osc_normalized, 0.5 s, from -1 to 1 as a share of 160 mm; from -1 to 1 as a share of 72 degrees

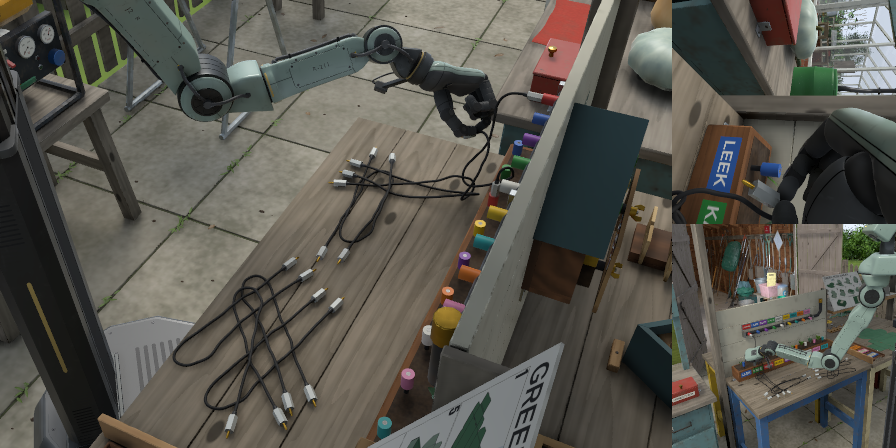R 774 -142 152, 24 -72 -66, 96 26 6, 0, tips 21 43 129, 25 62 131, 8 53 85, -13 49 75. Base. Camera 163 -1175 980, 21 70 -68, 96 -29 0

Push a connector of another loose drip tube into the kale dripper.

[0.219, -0.250, 0.215, -0.232, -0.135, 0.021, 1.00, 0.000, 0.006, -0.005, 0.001, -0.010, -0.003, 0.000, 0.000, 0.000, 0.000, 0.000, 0.000, 0.000, 0.000, 0.000]
